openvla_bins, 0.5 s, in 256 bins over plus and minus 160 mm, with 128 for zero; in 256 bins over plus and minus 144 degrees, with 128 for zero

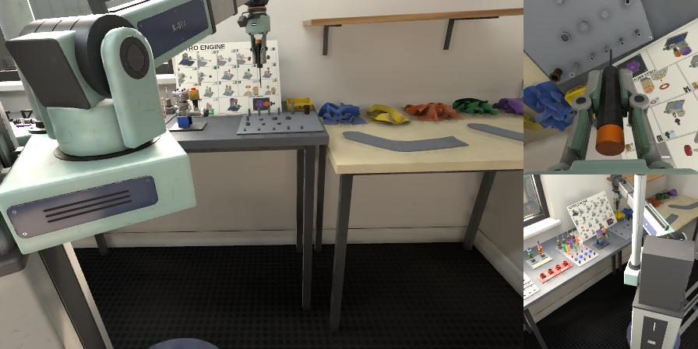R -8 -405 1057, 5 90 44, -89 -16 43, 17. Base. Camera 1161, -5 -90 -44

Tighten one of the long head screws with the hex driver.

67 125 110 125 82 106 0 128 128 128
